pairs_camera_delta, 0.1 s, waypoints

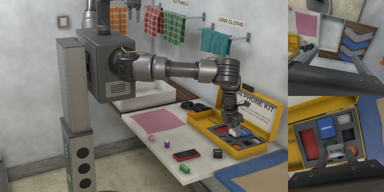R 451 175 1561, 27 82 50, 43 36 -83, 49. L -64 -487 1977, -1 92 39, -43 -36 83, 110. Base. Camera 1648, 1 -92 -39

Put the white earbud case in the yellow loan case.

R: position x=+24 y=+3 z=-4 rotation rx=+0.1 ry=-0.5 rz=-0.4 grip=-6 | L: position x=+0 y=+0 z=+0 | base forward=+0 left=+0 turn_left=+0.0
